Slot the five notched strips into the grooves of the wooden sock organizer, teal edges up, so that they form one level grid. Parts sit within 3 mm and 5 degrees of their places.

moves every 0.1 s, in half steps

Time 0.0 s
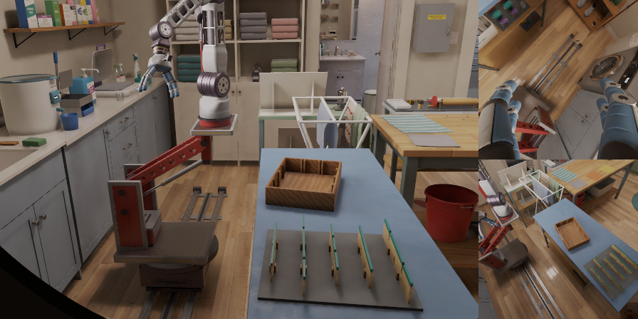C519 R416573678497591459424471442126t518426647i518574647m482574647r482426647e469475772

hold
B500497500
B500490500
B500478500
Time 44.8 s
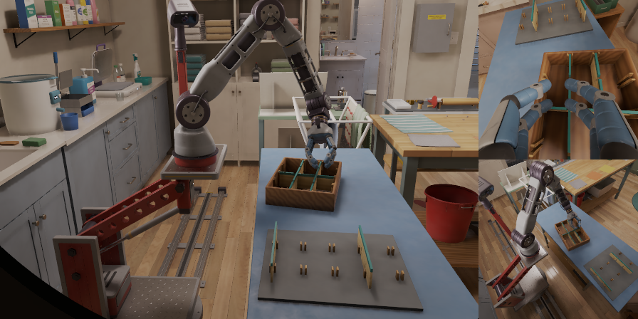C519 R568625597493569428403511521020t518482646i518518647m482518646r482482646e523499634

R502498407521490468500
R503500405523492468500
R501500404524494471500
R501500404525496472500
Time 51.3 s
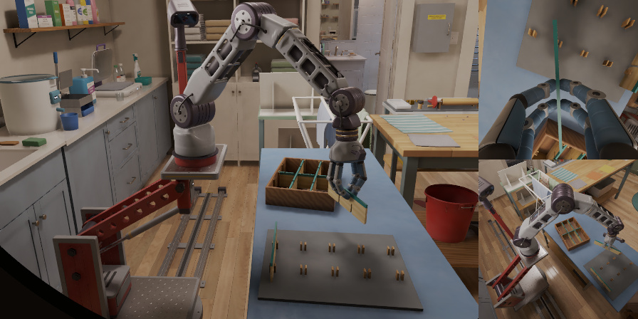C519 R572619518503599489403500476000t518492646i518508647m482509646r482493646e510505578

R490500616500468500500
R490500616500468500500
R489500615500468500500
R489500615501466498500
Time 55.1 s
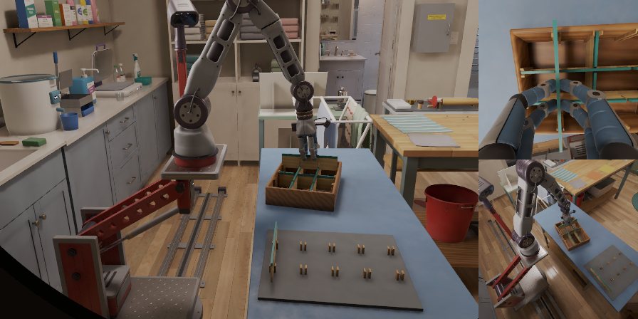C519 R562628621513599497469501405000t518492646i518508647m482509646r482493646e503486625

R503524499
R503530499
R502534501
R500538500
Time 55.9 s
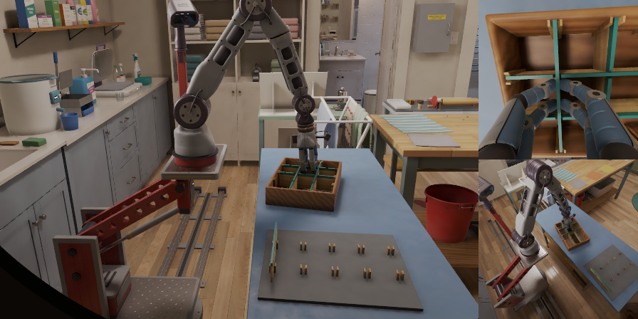C519 R562640621511599497469501405000t518492646i518508647m482509646r482493646e513492625

R500506500
hold
R500504500
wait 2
R500502500t500510495i500485494m500486494r500514494
Rt500504498i500495498m500495498r500505498
R500500500t500499500i500501500m500501500r500499500
R500498500
R500492500t500499500
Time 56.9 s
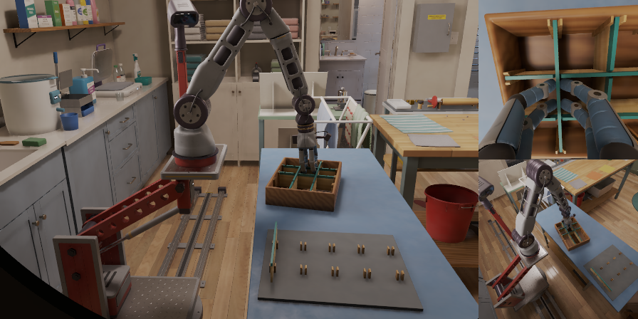C519 R562640621511599497469501405003t518490647i518510647m482510646r482491647e514492625

R500482500i500500499m500501500r500499500
R498464495500502500500t500497500i500503500m500503500r500497500
R497448488500504500500t500493500i500508500m500507500r500492500
R490446469500510500500t500492500i500509500m500508500r500492500
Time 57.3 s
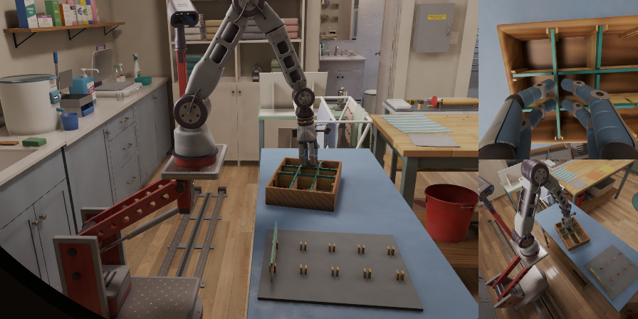C519 R562632620512599497467501406013t518485647i518514647m482514646r482486647e508489624

R482456446499516502500t500495500i500506500m500505501
R474474421499524502500
R469488401500530500500
R465498391500532500500
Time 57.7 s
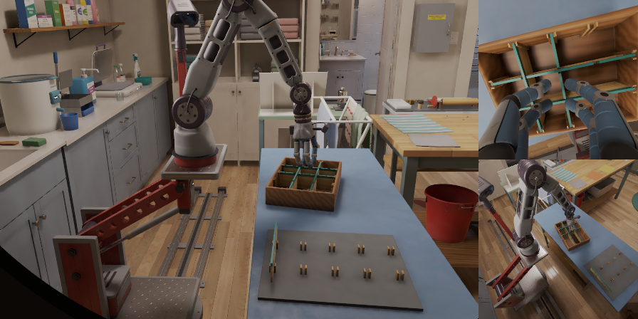C519 R556627602511599496451501413020t518482647i518518647m482518647r482482647e500485618

R464500388499534502500
R464500388499534502500
R464500388499534502500
R462500387497532501500
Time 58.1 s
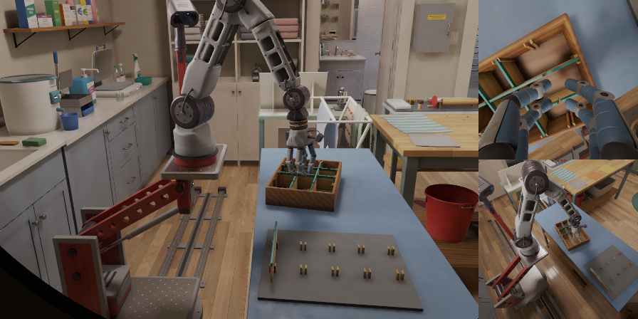C519 R549627580509599494432501427020t518482647i518518647m482518647r482482647e497485608

R462500387497532501500
R464500388499534502500
R464500388499534502500
R464500388497534501500
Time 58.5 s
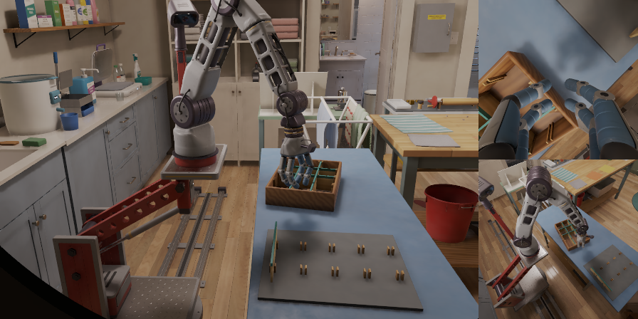C519 R542627559507599492418501443020t518482647i518518647m482518647r482482647e495487597

R463500390497534501500
R464500388499534502500
R464500388499532502500
R464500388497532501500
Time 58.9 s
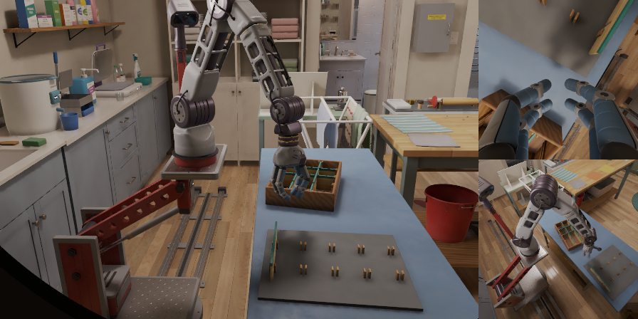C519 R534627534503600491406500466020t518482647i518518647m482518647r482482647e492490586

R463500390497534501500
R464498388499534502500
R464500388500534500500
R464500388498532499500
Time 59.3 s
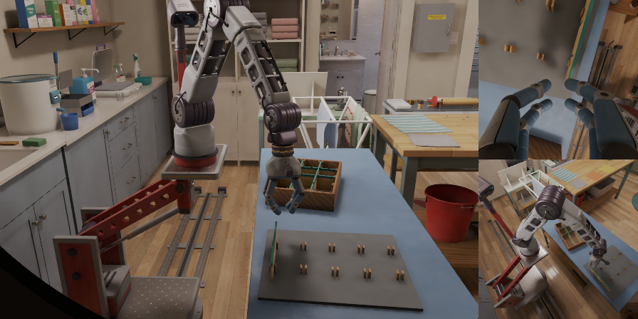C519 R526627511501600490400500490020t518482647i518518647m482518647r482482647e490496574

R465500391497532501500
R467500400499530502500
R472500415499526502500
R480500441500518500500
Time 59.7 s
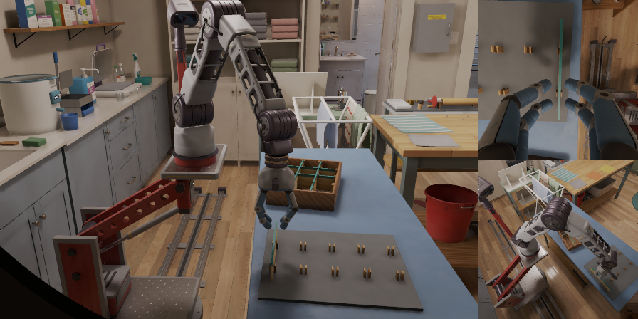C519 R520627493498600490400499509020t518482647i518518647m482518647r482482647e488503563

R489500465498510499500
R495500482497506501500
R500500491
hold
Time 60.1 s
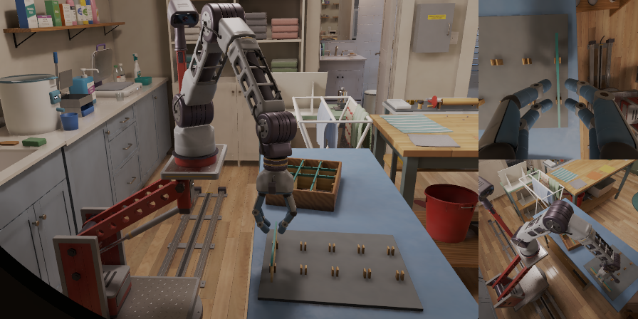C519 R519627488497599490401499514020t518482647i518518647m482518647r482482647e488505560

hold
hold
R500506500
R498514499
R499530497
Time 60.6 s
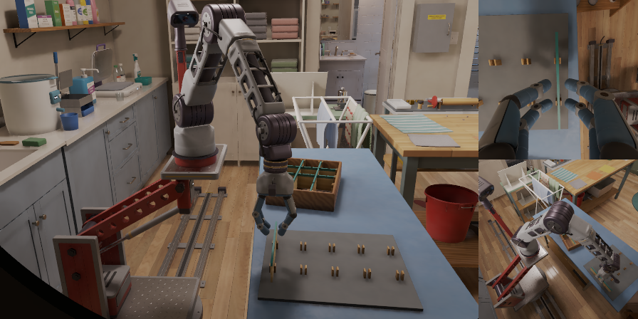C519 R518629487497599489401499514020t518482647i518518647m482518647r482482647e488506560

R501542498
R500548500501502498500
R500544500t500502500i500498500m500497500r500502500
R498532499500500500500t500505500i500495500m500494500r500505500
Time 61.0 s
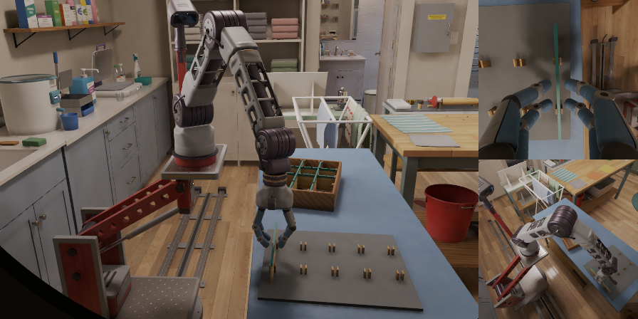C519 R519638487498599490401500515018t518483647i518517647m482517647r482483647e489510556

R500520500t500505500i500495500r500505500
Rt500505500i500494500m500494500r500505500
Rt500505500i500494500m500494500r500505500
Rt500505500i500494500m500494500r500505500
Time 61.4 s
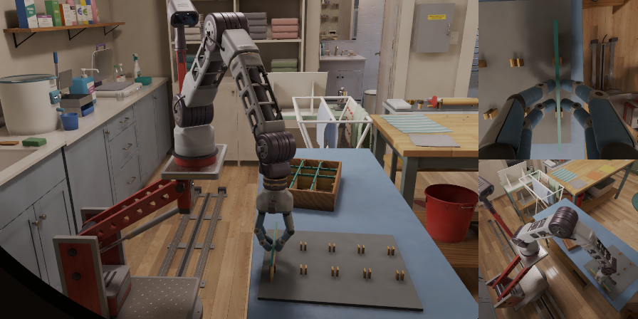C519 R518640487498599490401499514007t518489647i518511647m482511647r482488647e490511555

Rt500505500i500494500m500494500r500505500
Rt500501500i500494500m500499500r500506500
Rt500504498i500495497m500494497r500505498
R500500500t500509495i500488493m500486493r500512494
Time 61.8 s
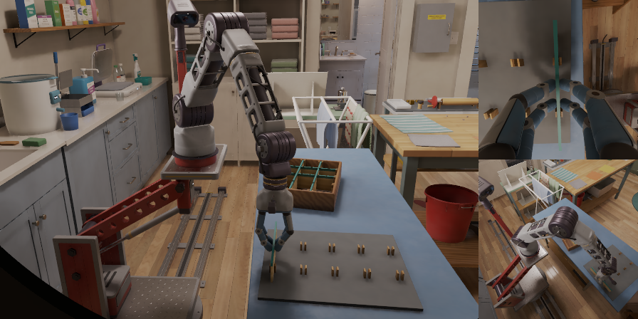C519 R518640487498599490401499514002t518491647i518508647m482509647r482491647e490511555

R500494500t500514493i500481489m500479489r500518490
R500482500t500514493i500480490m500479489r500519490
R500462500i500480490r500519490
R500444500
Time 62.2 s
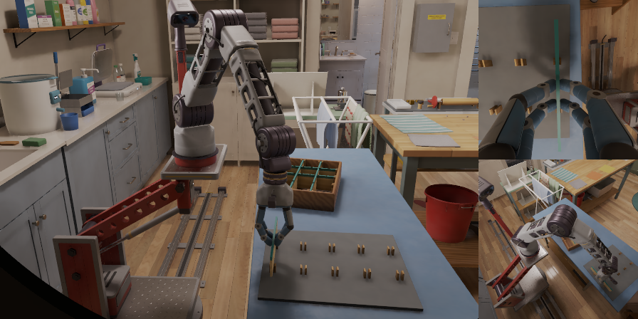C519 R518634487498599490401499514000t518492646i518508646m482508647r482492646e489509557

R501432503
R503428508500498500500
R507438523500490500500
R513454541500482500500
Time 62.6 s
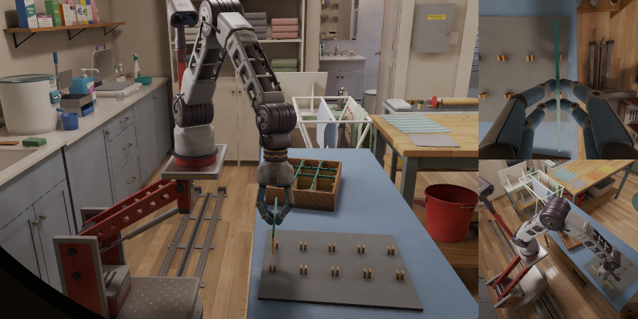C519 R519621490498599489400499510000t518492646i518508646m482508647r482492646e487502564

R522474564500474500500
R525488581500468500500
R530496592500462500500
R531500594500460500500
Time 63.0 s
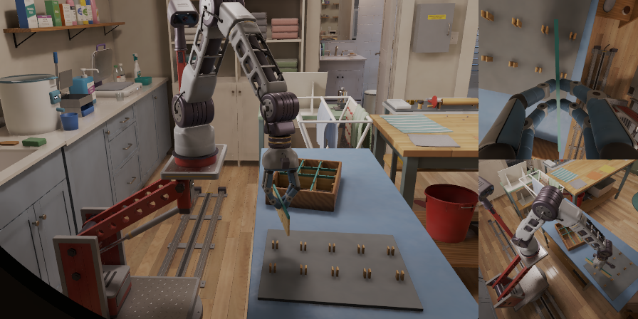C519 R524619505501599489401499490000t518492646i518508646m482508647r482492646e487495574

R532502595501460498500
R532502595501460498500
R532500597500460500500
R532500597500460500500
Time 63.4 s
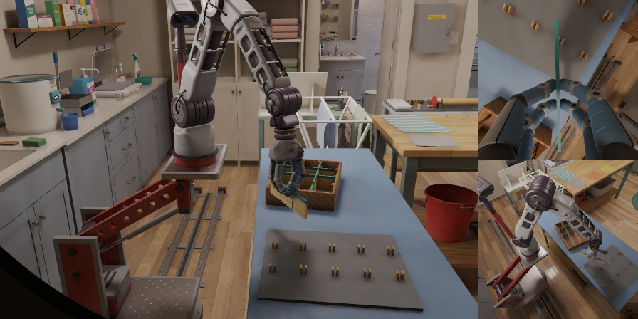C519 R531619524504599489408500462000t518492646i518508646m482508647r482492646e488489585

R530502596501460498500
R530502596501462498500
R532502597500462500500
R532502595500460500500
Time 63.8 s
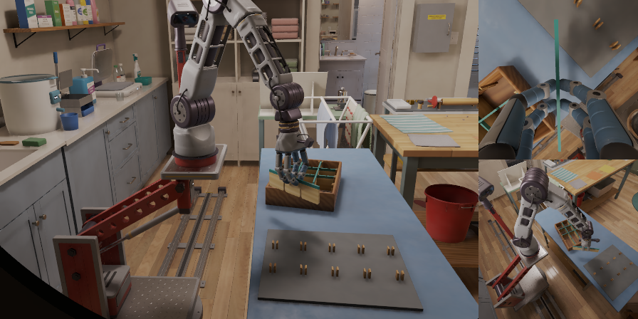C519 R538619547508599490424499435000t518492646i518508646m482508647r482492646e488485595

R532502595501460498500
R531500594501460498500
R532500597500460500500
R532502595500460500500
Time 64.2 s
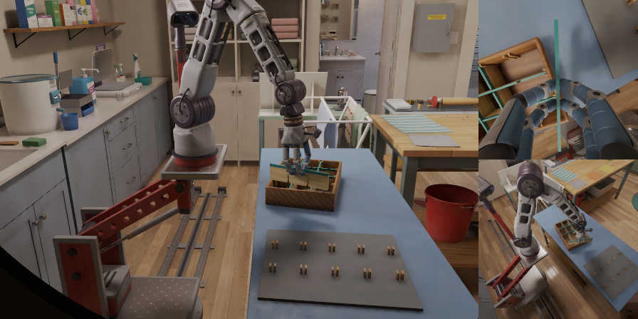C519 R545619567511599492446499416000t518492646i518508646m482508647r482492646e489483603

R531502592501462498500
R527506586501464498500
R522510569501472498500
R515512550500480500500
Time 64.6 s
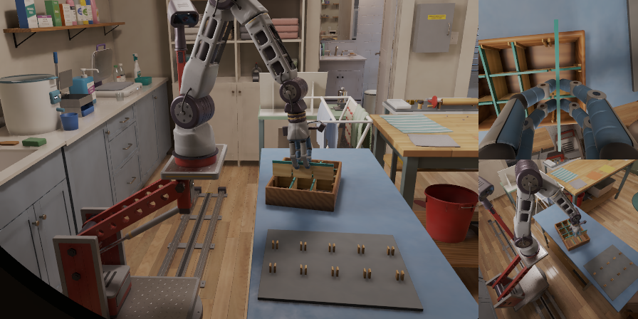C519 R550621583513599495466499406000t518492646i518508646m482508647r482492646e491482610

R509512528500488500500
R505510513
R501506503503498499500
R500502500
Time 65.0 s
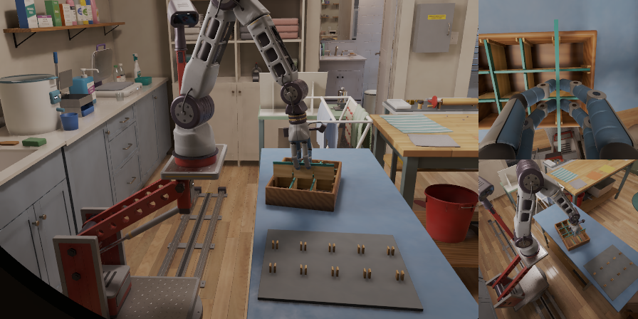C519 R551623585513599495470499405000t518492646i518508646m482508647r482492646e493483611

hold
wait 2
R502500501
R504500502500498500500
R504502500
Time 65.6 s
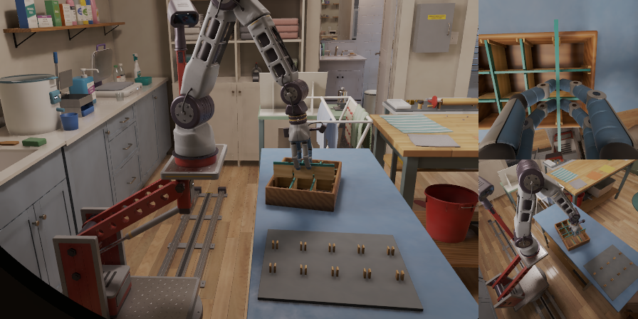C519 R551623585513599496471500404000t518492646i518508646m482508647r482492646e493483610

R503506499
R500510500
R499512502
R499512502
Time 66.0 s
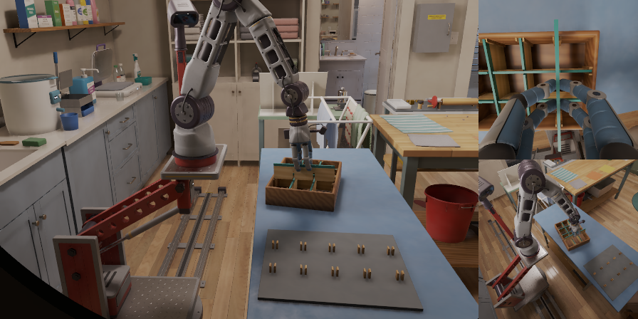C519 R551625585513599496471500404000t518492646i518508646m482508647r482492646e494484610

R497510501
R496508500
R496508500499500502500
R498508499501500503500
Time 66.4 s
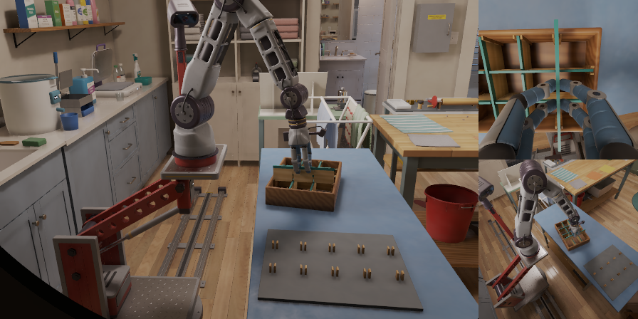C519 R551626585513599496471500404000t518492646i518508646m482508647r482492646e496484609

R500508500500500504500
R502512501500500504500
R504516502500500504500
R503522499
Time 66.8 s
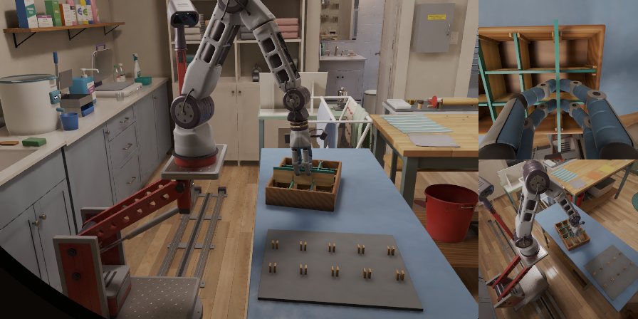C519 R551629586510599496471499404000t518492646i518508646m482507647r482492646e499486608

R501528498502500501500
R501536498
R501540498
R500536500
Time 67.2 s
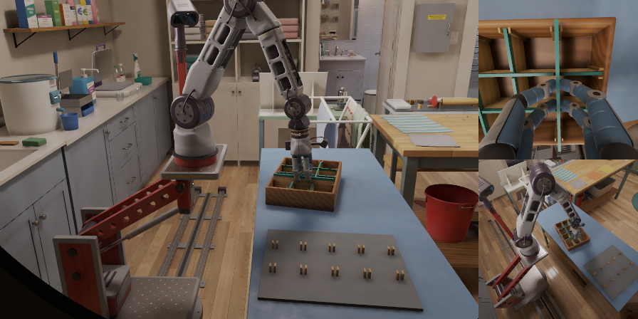C519 R551636585509600497471500404000t518492646i518508646m482507647r482492646e505490605

R500528500
R500518500
R500510500
R500506500
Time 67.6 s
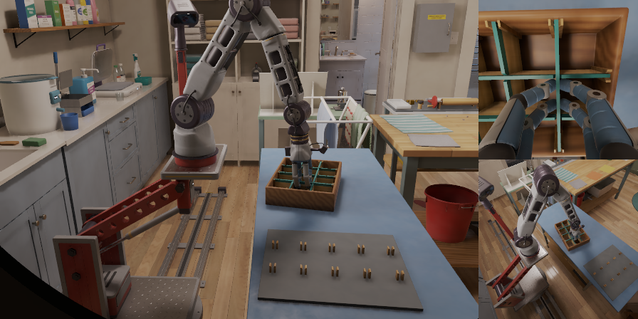C519 R551640585510599497471500404000t518492646i518508646m482507647r482492646e508492604

Ri500481491r500520489
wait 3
Rt500507498i500490496m500490496r500510496
R500500500t500500501i500499500m500499500r500501500
Rt500499500i500501500m500501500r500499500
R500498500
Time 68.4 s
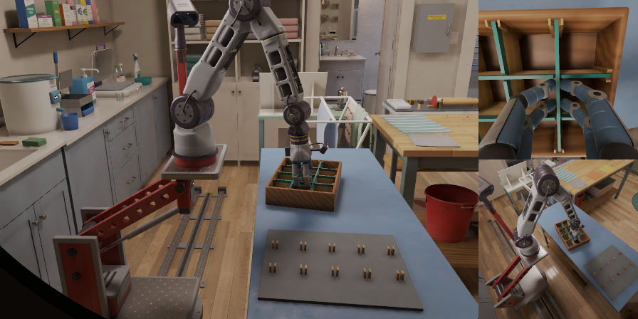C519 R551640585510599497471500404003t518491647i518509647m482509647r482490647e508492604

R500494500t500499499i500501499m500501499r500500499
R500484500r500499499
R499466502t500495500i500505500m500505500r500496500
R497446503t500498500i500502500m500502500r500498500
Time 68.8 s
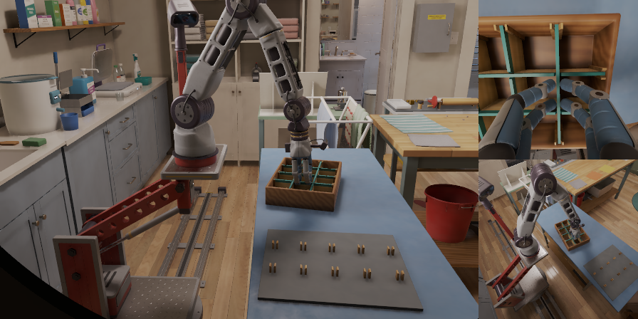C519 R551635586510599497471500404008t518488647i518512646m482512647r482488646e505490605

R489430504t500496500i500505500m500505500r500496500
R482422507t500494500i500506500m500507500r500494500
R470416513t500490500i500509500m500510500r500490500
R461416518t500489500i500511500m500511500r500488500
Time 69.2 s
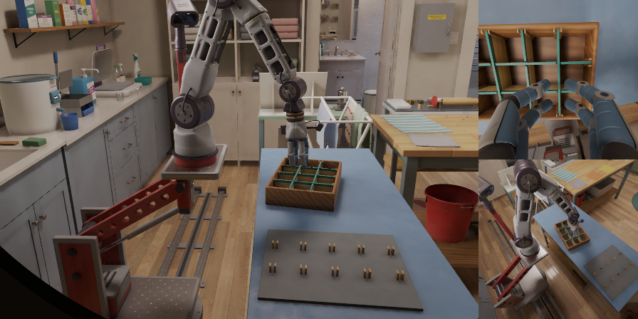C519 R547619587510599497471500404024t518479647i518519646m482520647r482481646e490482612

R460422517t500490500i500511500m500510500r500489500
R468434514t500494500
R475452511i500504500
R483470508
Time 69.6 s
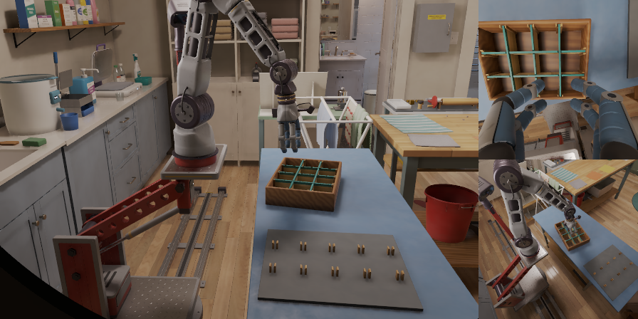C519 R540606590510599497471500404040t518472647i518528646m482528647r482472646e474477619

hold
hold
R501500498
hold
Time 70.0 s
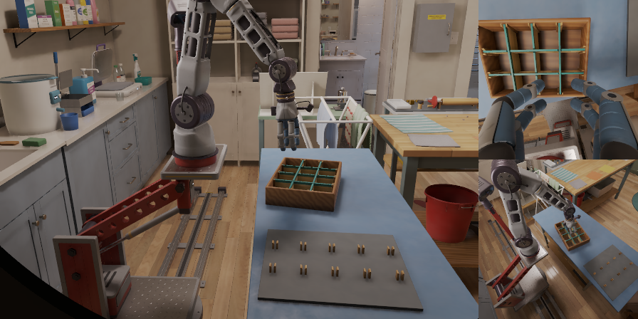C519 R540606590510599497471500404040t518472647i518528646m482528647r482472646e472476620

hold
hold
hold
hold
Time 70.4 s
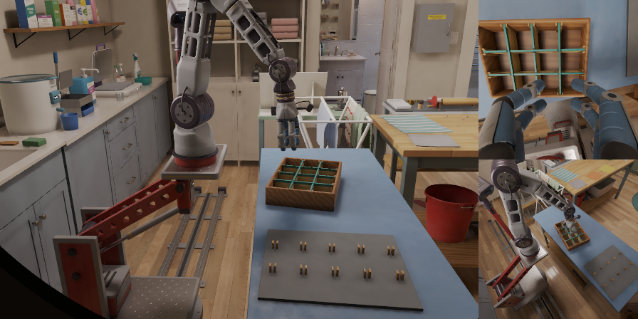C519 R540606590510599497471500404040t518472647i518528646m482528647r482472646e472476620

hold
hold
hold
hold
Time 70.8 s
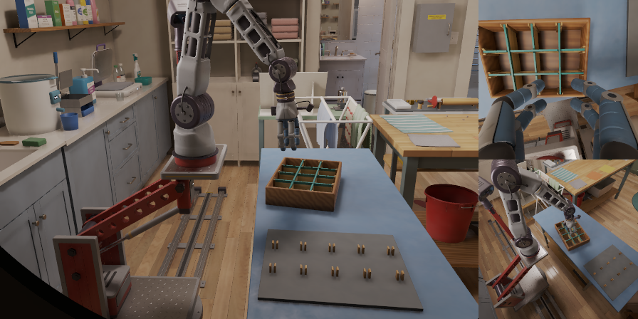C519 R540606590510599497471500404040t518472647i518528646m482528647r482472646e472476620

done
